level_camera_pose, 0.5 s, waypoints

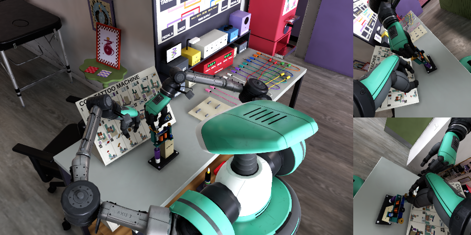R -79 840 936, -4 100 -2, -80 -4 -60, 4, tips 14 33 125, 16 60 126, 6 44 72, -10 41 64, -21 41 57. L -170 810 870, 0 100 0, -61 0 -80, 12, tips 15 -28 124, 15 -66 126, 7 -43 74, -10 -41 66, -21 -39 59. Base. Camera 1950, 0 65 76, 100 0 0
R480710484496600498420496440004t500500500i500500500m500500500r500500500l500500500 L457702468500600500439500420012t500500500i500500500m500500500r500500500l500500500 B500500500

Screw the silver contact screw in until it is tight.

R480710484496600498420496440007t490499500i510502500m500500499 L457702467500600500439500420012
